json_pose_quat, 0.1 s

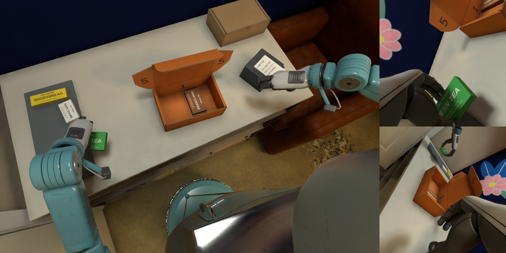R 432 -249 892, 35 -4 -94, 35 93 9, 35, tips 15 22 124, 21 72 126, 4 72 125. L 424 350 867, 8 29 -95, -96 29 0, 51, tips 15 -14 124, 21 -79 125, 4 -80 126. Base. Camera 207 145 1454, 28 -17 -95, -30 -95 8
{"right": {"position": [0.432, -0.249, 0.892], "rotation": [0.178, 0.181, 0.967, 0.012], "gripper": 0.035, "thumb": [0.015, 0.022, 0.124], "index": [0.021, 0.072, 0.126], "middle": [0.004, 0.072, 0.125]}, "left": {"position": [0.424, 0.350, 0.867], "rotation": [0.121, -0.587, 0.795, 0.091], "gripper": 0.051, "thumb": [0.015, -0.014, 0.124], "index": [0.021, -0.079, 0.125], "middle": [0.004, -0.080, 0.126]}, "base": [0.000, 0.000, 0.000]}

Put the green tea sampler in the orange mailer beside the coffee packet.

{"right": {"thumb": [0.015, 0.023, 0.124], "index": [0.021, 0.071, 0.125]}, "left": {"position": [0.446, 0.284, 0.867], "rotation": [0.131, -0.471, 0.870, 0.069], "gripper": 0.036, "thumb": [0.015, -0.026, 0.123], "index": [0.021, -0.072, 0.125], "middle": [0.004, -0.075, 0.125]}}
